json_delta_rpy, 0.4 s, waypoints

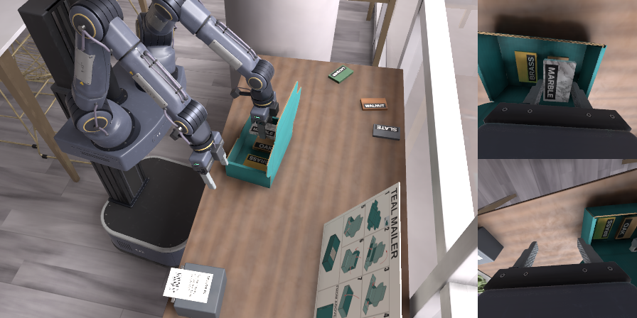R 458 -210 142, 25 0 -97, 1 100 1, 80. L 520 41 94, 8 0 -100, 1 100 0, 54. Base. Camera 810 -831 1112, -26 56 -79, 93 36 -5

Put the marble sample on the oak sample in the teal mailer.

{"right": {"position": {"x": 0.3, "y": -0.1, "z": -0.2}, "rotation": {"roll": -0.1, "pitch": 0.0, "yaw": -0.1}}, "left": {"position": {"x": 11.0, "y": 0.2, "z": -54.8}, "rotation": {"roll": -0.4, "pitch": -0.2, "yaw": 0.5}, "grip": 0.40}, "base": {"forward": 0.0, "left": 0.2, "turn_left": 0.0}}
